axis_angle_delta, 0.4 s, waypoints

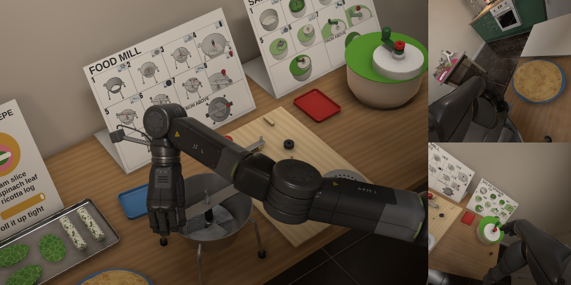R 437 -11 442, 0 0 -100, 100 0 0, 96, tips 15 -12 123, 21 106 124, 4 106 125, -13 107 122, -28 104 102. L 387 713 185, 0 0 -100, 88 -48 0, 22, tips 15 -28 124, 21 -66 126, 4 -64 125, -13 -59 122, -28 -61 109. Base. Camera -566 945 1350, 67 -26 -70, -41 -91 -6

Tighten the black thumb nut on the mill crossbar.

right position: -0.1 0.1 0.0; rotation: -0.31 -0.95 0.06 0.1
left position: -0.1 0.0 -0.1; rotation: 0.00 0.01 -1.00 39.2; gripper: 0.6; thumb: 0.1 -1.1 -0.3; index: 0.0 0.6 -0.2; middle: 0.0 0.2 -0.1; ring: 0.0 0.0 0.0; little: 0.0 0.0 0.0
base: 0.0 0.0 0.0
